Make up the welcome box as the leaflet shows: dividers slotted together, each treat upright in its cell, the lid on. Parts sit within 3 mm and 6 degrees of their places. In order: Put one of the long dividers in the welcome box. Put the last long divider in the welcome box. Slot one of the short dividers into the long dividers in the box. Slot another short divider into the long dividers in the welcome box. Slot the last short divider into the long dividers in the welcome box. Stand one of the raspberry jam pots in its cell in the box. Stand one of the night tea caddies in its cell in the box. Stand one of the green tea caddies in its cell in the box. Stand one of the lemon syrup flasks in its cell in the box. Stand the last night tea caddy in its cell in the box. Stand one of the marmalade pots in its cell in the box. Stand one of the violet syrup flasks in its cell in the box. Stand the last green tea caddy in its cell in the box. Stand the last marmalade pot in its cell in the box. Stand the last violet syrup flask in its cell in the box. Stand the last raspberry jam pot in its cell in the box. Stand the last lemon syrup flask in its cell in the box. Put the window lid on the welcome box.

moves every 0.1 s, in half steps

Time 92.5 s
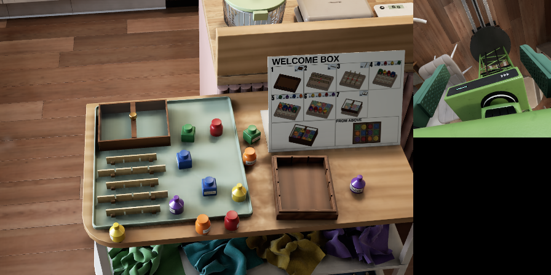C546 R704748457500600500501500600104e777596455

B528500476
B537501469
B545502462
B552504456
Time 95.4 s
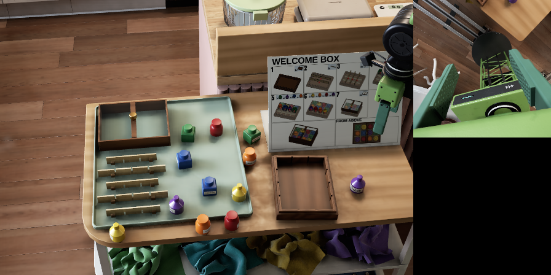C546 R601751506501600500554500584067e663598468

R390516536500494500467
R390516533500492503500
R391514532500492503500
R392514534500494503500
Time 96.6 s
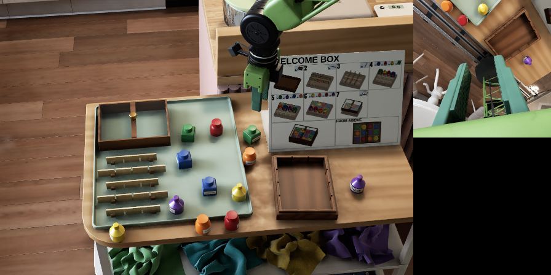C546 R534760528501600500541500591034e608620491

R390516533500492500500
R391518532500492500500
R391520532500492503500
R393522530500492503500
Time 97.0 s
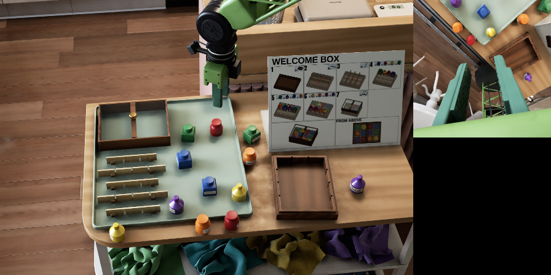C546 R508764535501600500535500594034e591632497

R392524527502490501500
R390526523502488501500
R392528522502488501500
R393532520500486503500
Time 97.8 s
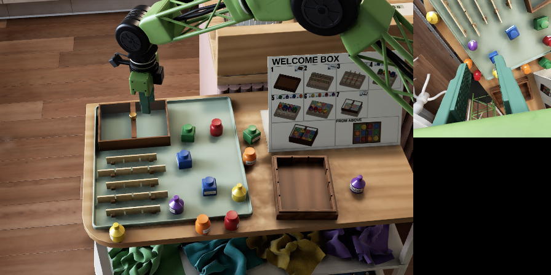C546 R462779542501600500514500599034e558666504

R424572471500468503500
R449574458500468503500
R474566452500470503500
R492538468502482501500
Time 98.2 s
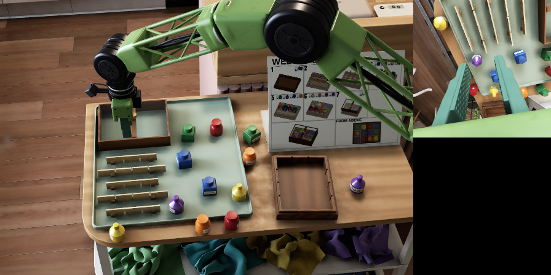C546 R450794535500600500491500600034e548679501

R499514489500494500500
R500500500
hold
hold
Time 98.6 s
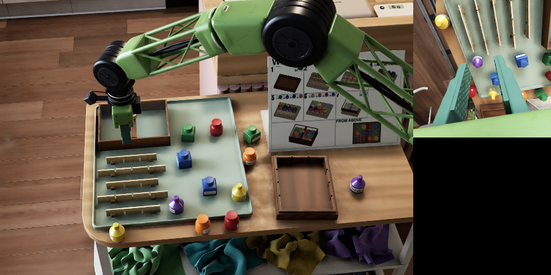C546 R450796533500600500488500599034e547680500

R500506500
R502514501e500512500
R500526500e503526500
R500534500e503536500
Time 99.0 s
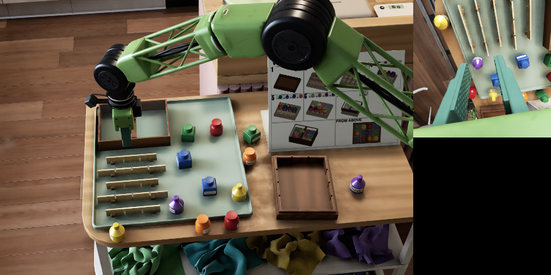C546 R450799533500600500488500599034e547683500

R500542500e500540500
R500552500e497544500
R500550500e497542500
R500538500e500536500
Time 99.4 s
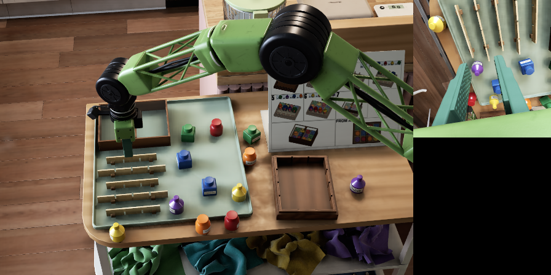C546 R450809533500600500488500599034e546692500

R500530500e503534500
R500536500e501538498
R500542500e500540500
R500540500e500540500
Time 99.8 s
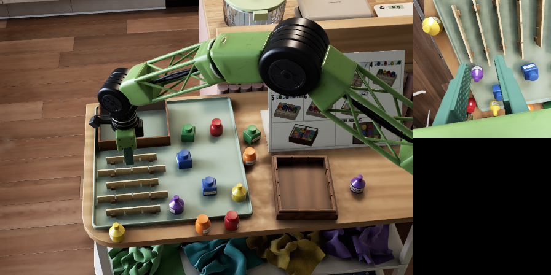C546 R450817533500600500488500599034e547700500

R500536500e501538498
R500540500e500540500
R500540500e500540500
R500540500e500540500
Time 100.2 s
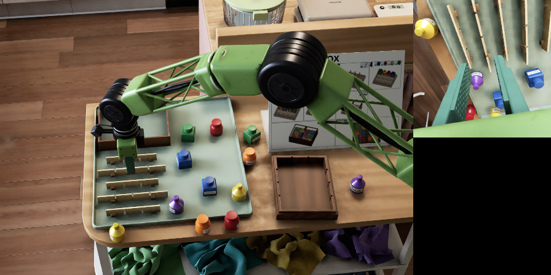C546 R450824533500600500488500599034e547709500

R500540500e500540500
R500540500e500540500
R500538500e500538500
R500538500e500538500
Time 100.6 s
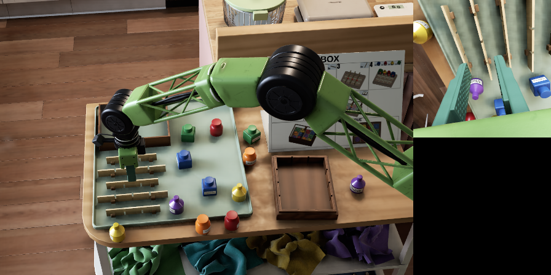C546 R450834533500600500488500599034e547717500

R500538500e500538500
R500538500e500538500
R500536500e501538498
R500538500e501540498
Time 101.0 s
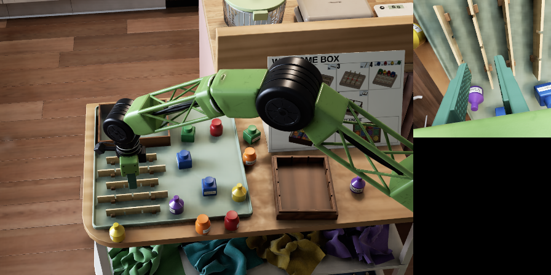C546 R450842533500600500488500599034e547725500

R500540500e500542500
R500536500e503538500
R500526500e503532500
R500514500e503518500
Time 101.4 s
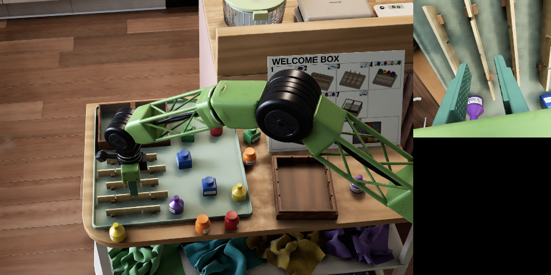C546 R450850533500600500488500599034e547733500

hold
hold
hold
hold
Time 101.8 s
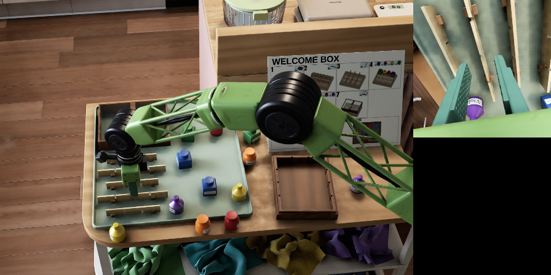C546 R450850533500600500488500599034e547734500

hold
R502516501
R504532501
R504542501
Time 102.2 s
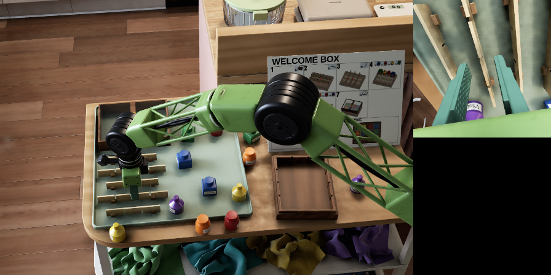C546 R450855533500600500488500599034e546735500

R504538501
R504532501
R504526501502502501500
hold
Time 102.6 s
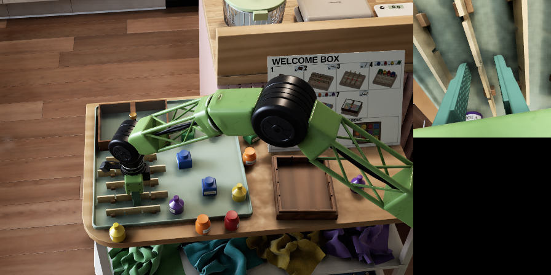C546 R451861533500600500489500599034e545738501

R500504500500500500500
hold
R500502500500500500466
hold
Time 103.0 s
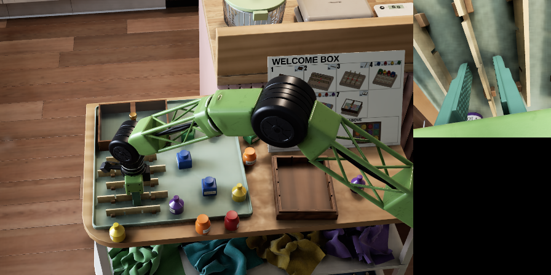C546 R451861533500600500489500599026e545738501

hold
hold
hold
hold
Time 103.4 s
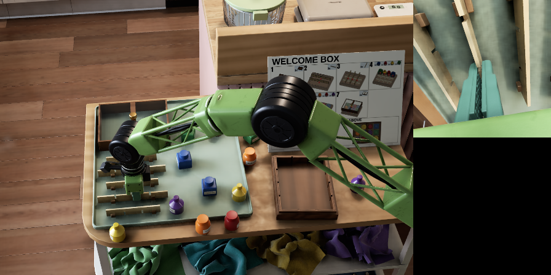C546 R451861533500600500489500599003e545738501

hold
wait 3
R500466500
R504432501500502500500
R524410501500508500500
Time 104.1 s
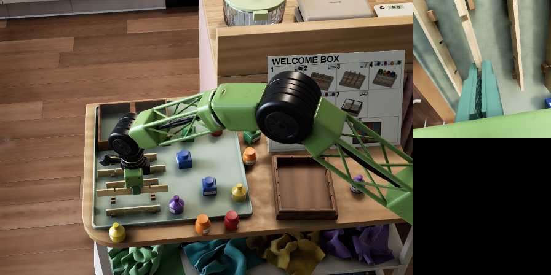C546 R452854533500600500489500599003e547734500

R543418503500518500500
R566436506498528499500
R583460507498534499500
R591480508498536499500
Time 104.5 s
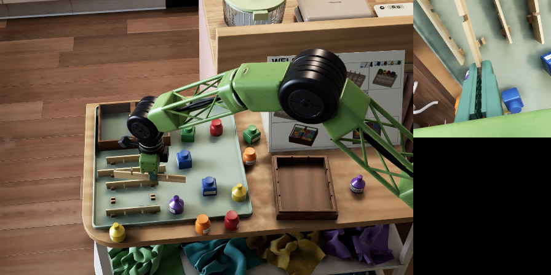C546 R467840535500600500511500599003e558718500

R591488508500538500500
R591494508501538498500
R591498508500536497500
R591498508498536499500
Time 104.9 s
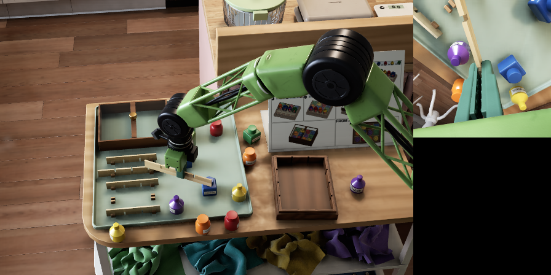C546 R487839536500600500538500592003e570706501

R591500510498538499500
R591498508500538500500
R591500508501536498500
R591500508501536498500
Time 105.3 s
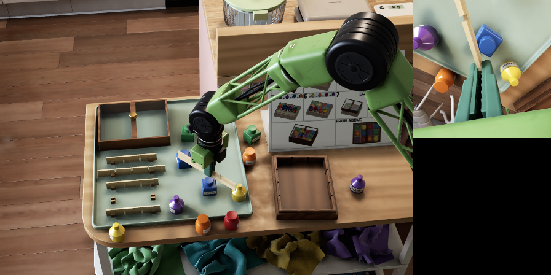C546 R506839538500600500562500578003e581697502

R591500508498536499500
R591500508498538499500
R589498509500538500500
R589500506501536498500
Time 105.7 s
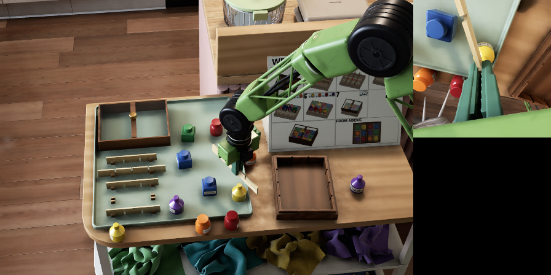C546 R526839540499600500582500558003e591689504

R591500508498536499500
R591500508498536499500
R592500509500538500500
R591502508501538498500
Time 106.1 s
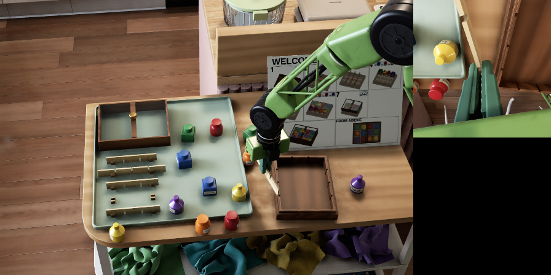C546 R543839541499600500593501536003e602683505

R591508508500536497500
R589518506498536499500
R585528508500536500500
R568544507501528498500
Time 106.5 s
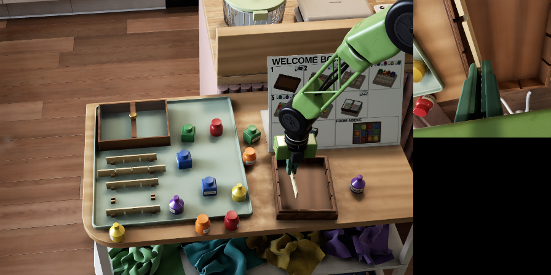C546 R564844543500600500600500507003e610679509

R543552503501518498500
R522536502
R508512499500502500500
hold
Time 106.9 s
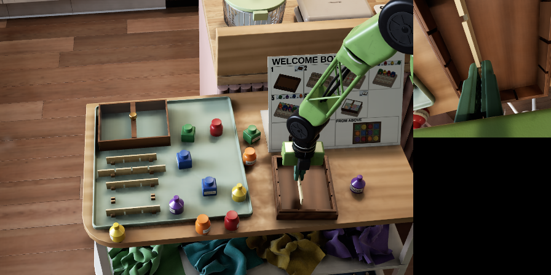C546 R568850543500600500600500501003e608682513

hold
R495506496
R493512492
R493514492500502500500
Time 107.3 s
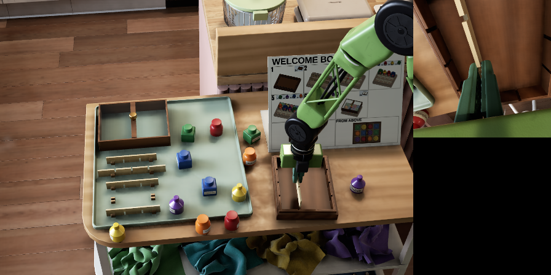C546 R567852542500600500600500501003e606683513

R495510493
R497508495
R498508499
R500504500
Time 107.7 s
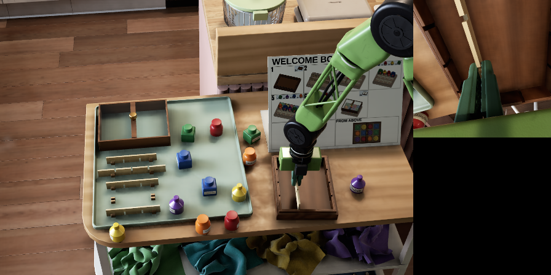C546 R567854541500600500600500500003e604684513

R498502499
R500502500
R502502501
R502504501
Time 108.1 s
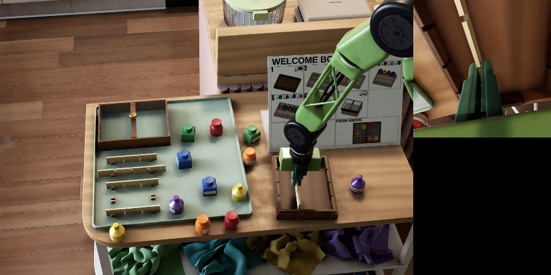C546 R567854541500600500600500500003e604685514

hold
R500502500
R497502500
hold
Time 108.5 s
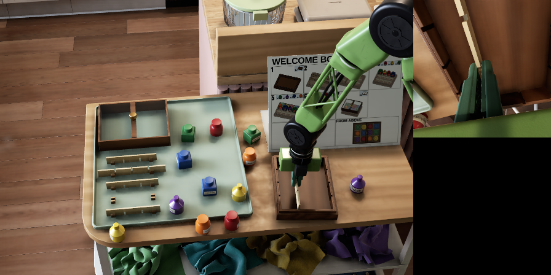C546 R567854541500600500600500500003e604685514

R500504500
R500510500
R500516500
R500520500
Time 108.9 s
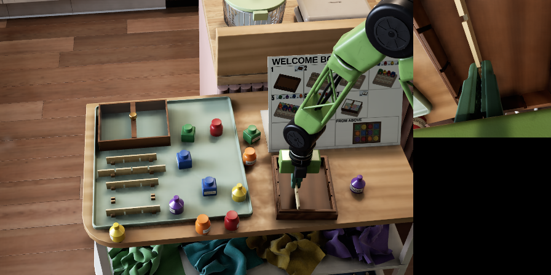C546 R567857541500600500600500500003e602686515

R500520500
R500520500
R500516500
R500510500
